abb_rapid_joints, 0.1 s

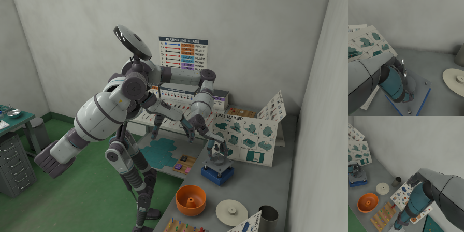R joints 123 111 -63 123 100 -92 14, 349 -579 574, 1 0 -100, 100 0 1, 119, tips 21 -14 152, 30 130 154, 6 130 155. L joints 96 19 -106 118 28 -80 136, 571 -173 145, 10 -42 -90, -96 -27 1, 42, tips 22 -16 153, 22 -101 155, 8 -56 78. Torso joints 524. Base. Camera 460 -1360 1127, -11 86 -51, 99 11 -3
T_ROB_R: MoveAbsJ [123.1,111.0,-62.9,122.5,100.4,-92.4,13.5], vmax, fine, tool0;
T_ROB_R: g_MoveTo 119.0;
T_ROB_R: Set_thumb [21.3,-13.6,151.9];
T_ROB_R: Set_index [29.9,129.6,153.6];
T_ROB_R: Set_middle [5.8,130.3,154.5];
T_ROB_L: MoveAbsJ [96.4,18.7,-106.4,118.4,27.8,-80.1,136.3], vmax, fine, tool0;
T_ROB_L: g_MoveTo 41.9;
T_ROB_L: Set_thumb [22.1,-16.3,153.5];
T_ROB_L: Set_index [21.7,-101.2,154.6];
T_ROB_L: Set_middle [8.5,-56.1,78.4];
Set_torso [523.5];
Set_base [0.0,0.0,0.0];

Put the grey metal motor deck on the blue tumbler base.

T_ROB_R: Set_thumb [21.2,-13.5,151.9];
T_ROB_R: Set_index [30.0,129.5,153.6];
T_ROB_R: Set_middle [5.7,130.2,154.5];
T_ROB_L: MoveAbsJ [99.2,19.3,-103.9,120.5,32.2,-81.8,135.1], vmax, fine, tool0;
T_ROB_L: g_MoveTo 46.1;
T_ROB_L: Set_thumb [22.1,-12.3,153.5];
T_ROB_L: Set_index [21.4,-103.8,154.6];
T_ROB_L: Set_middle [8.5,-55.1,82.4];
